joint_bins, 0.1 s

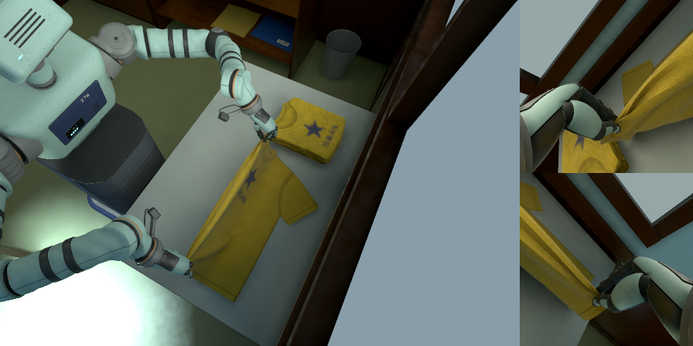R joints 103 71 -77 100 -134 78 -143, 641 -214 151, 0 0 -100, 100 0 0, 1, tips 13 28 105, 18 42 105, 3 42 105. L joints 77 59 -38 99 87 -104 80, 643 217 152, 0 0 -100, -100 0 0, 0, tips 13 -28 105, 18 -41 105, 4 -41 106. Torso joints 127. Base. Camera 846 -211 912, -19 38 -91, 88 47 1

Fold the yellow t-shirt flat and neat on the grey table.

127 131 128 134 126 128 132 0 128 128 128 128 128 128 128 128 128 126 130 128 134 128 128 131 0 128 128 128 128 128 128 128 128 128 128 128 128 128
